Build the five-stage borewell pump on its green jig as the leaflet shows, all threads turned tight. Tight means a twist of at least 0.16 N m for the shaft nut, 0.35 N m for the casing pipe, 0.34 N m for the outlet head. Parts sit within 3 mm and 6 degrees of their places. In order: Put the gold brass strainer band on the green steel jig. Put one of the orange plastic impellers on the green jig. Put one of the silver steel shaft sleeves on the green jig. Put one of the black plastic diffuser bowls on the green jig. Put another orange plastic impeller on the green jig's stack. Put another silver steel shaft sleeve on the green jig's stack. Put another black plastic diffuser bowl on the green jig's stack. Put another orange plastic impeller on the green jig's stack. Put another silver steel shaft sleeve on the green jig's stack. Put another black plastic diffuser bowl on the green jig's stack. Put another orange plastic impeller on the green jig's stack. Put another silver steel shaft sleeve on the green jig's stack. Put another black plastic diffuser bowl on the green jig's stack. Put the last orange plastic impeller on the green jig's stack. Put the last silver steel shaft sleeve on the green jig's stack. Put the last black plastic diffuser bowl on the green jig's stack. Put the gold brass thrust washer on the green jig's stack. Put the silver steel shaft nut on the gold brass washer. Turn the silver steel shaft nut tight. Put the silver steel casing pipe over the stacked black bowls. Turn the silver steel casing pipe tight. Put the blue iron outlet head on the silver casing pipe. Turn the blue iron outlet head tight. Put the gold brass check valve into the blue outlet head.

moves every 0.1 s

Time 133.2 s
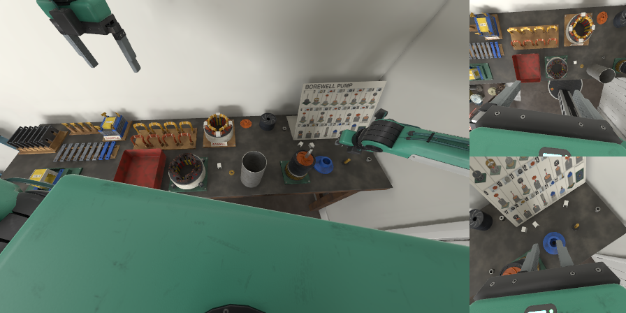C560 R616636344520586547592500461036e660554251 L424559351500600501598500482110e360504283

R550523507501515500500
R549523507500515500500
R550522507500515500500
R549522507500514499500
R549522506500515499500
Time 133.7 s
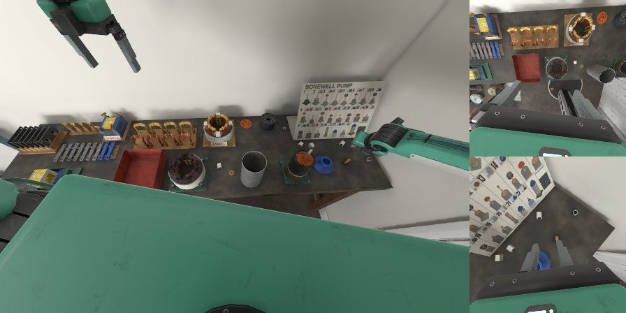C560 R642649348532586540578500438036e660558251 L424559351500600501598500482110e360504283

R549522507500515499500e496506513
R550522507501515500500e495506516
R549522507501515500500
R550523507500515499500
R548523507500514499500
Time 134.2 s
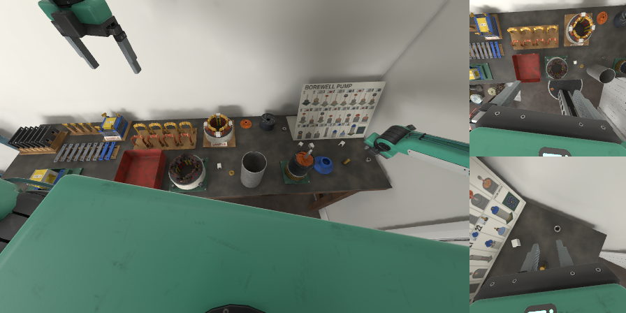C560 R669662352542586530558500419036e657562258 L424560351500600501598500482110e360504283

R543525506500514500500
R536526505500513500500
R525525503501509499500
R514522501501506499500
R506516500
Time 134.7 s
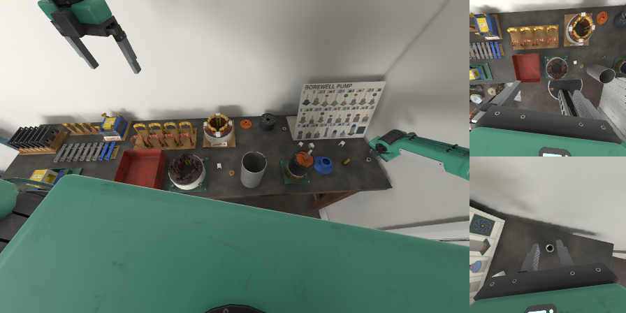C560 R683675354546586522543500410036e652571267 L424560351500600501598500482110e360504283

R501509500500501500500
R499503499
R499501499
hold
hold
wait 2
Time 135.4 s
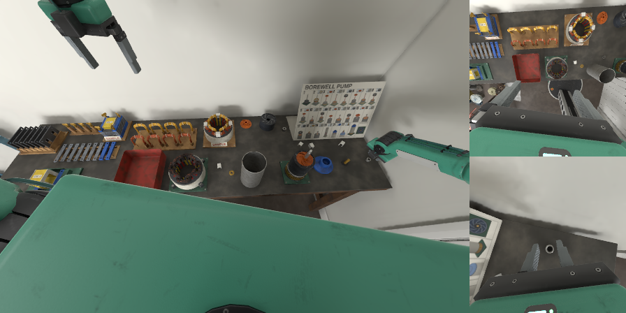C560 R684677354547586522543500410036e651573268 L424560351500600501598500482110e360504283

hold
R499498499
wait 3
R499507498e497504506
R499516497e494507510
R500518498e493511509
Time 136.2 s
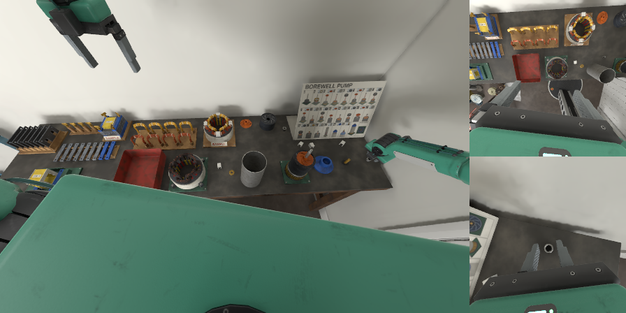C560 R684681354547586522543500410036e651574270 L424559351500600501598500482110e360504283

R500515499e493510508
R499511498e495509506
R499506498
hold
hold
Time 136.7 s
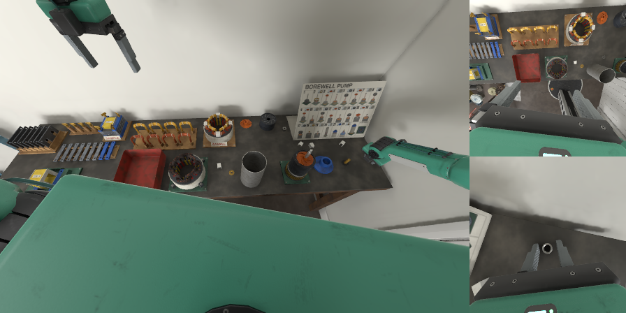C560 R683686354547586522543500410036e649577272 L424559351500600501598500482110e360504283

R500499500500500500475
hold
hold
hold
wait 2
R495486498
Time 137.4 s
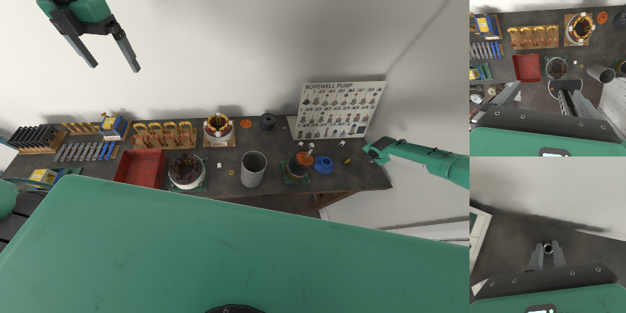C560 R683685354547586522543500410020e649577272 L424559351500600501598500482110e360504283

R488474497500499500500
R477467495500494500500
R465467493500488500500
R457468492500485500500
R453472492500484500500
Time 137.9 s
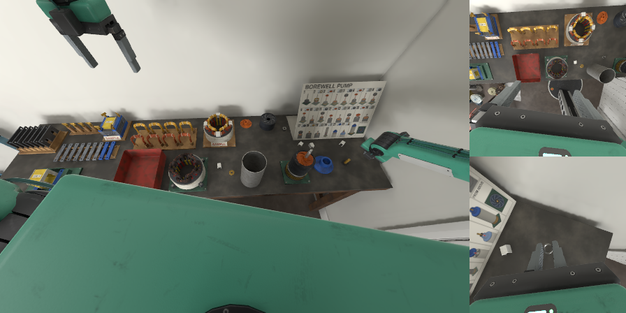C560 R667669351542586530558500418020e655567262 L424559351500600501598500482110e360504283

R452473493500483501500e507485486
R452474493500483501500
R452474492500483500500
R452474491500483500500
R452473492500484501500
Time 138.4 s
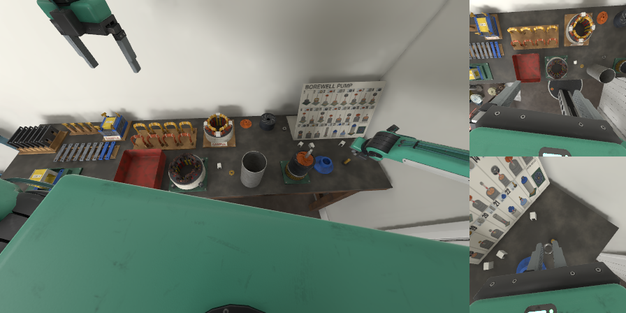C560 R642655347531586541580500440020e659560253 L424559351500600501598500482110e360504283

R452474492500484501500
R451473493500483500500
R453474492500484500500e500490501
R452473492500484500500
R452473492500484500500
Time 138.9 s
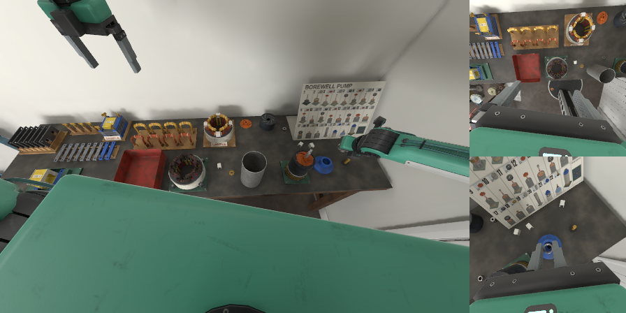C560 R619643344519585548593500463020e660556251 L424559351500600501598500482110e360504283

R452474491499483500500
R451473491499483501500
R451473492500483501500
R452474492500484501500
R455478492500485500500e494489518
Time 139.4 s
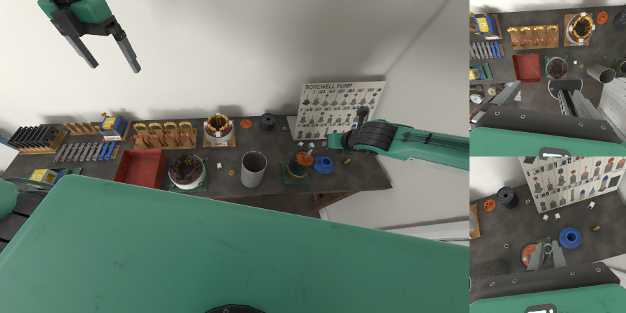C560 R594629340504586551600500493020e659552255 L424560351500600501598500482110e360504283

R458484492500486500500e493490520
R467496494500490500500e494496519
R478507495500494501500
R489511496500496501500
R496509498
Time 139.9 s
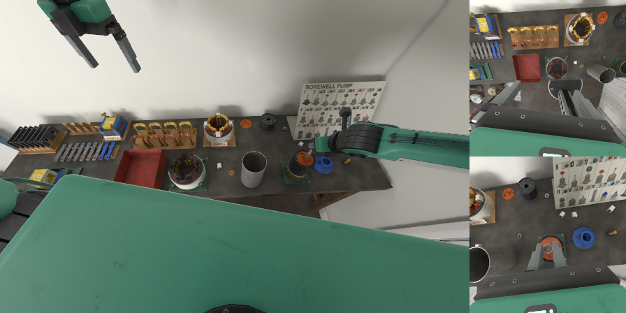C560 R578629337495586551600500510020e656551263 L424559351500600501598500482110e361504283

R500504499
hold
hold
R500500499
hold
R500501498
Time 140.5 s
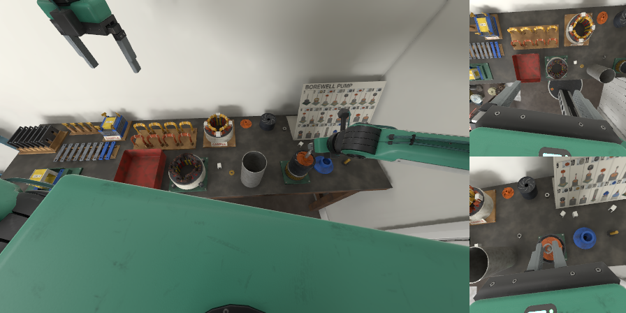C560 R578630338495586551600500510020e656552263 L424559351500600501598500482110e360504283

R501503498
R501505498
R501505499
R500505499
R500505499
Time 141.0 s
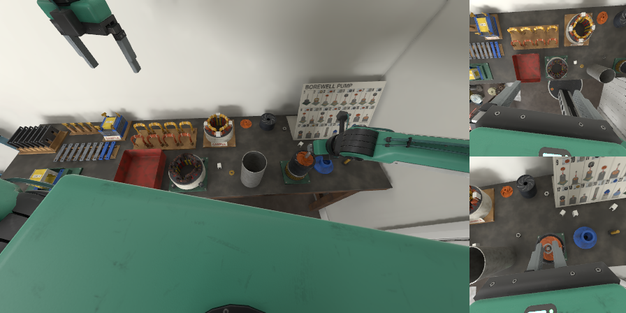C560 R579632337495586551600500510020e656553263 L424559351500600501598500482110e360504283

R500505499
R500505499
R500505499
R500505499
R500505499
